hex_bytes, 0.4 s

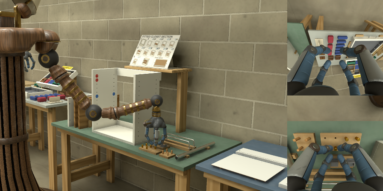R 93 667 2107, 0 100 0, -3 0 100, 28, tips 0 -23 178, 24 0 179, 0 24 179, -24 -1 179. L -1028 263 2932, 11 91 40, -98 15 -8, 49, tips 0 35 179, 35 0 179, 0 -34 179, -35 0 179. Base. Camera 726, 0 16 99, 100 -2 0

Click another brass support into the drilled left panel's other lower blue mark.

80180091F800800800DB5800800800800800800800800800800800800800800800800800800BF3800800800800800800800800800800800800800800800
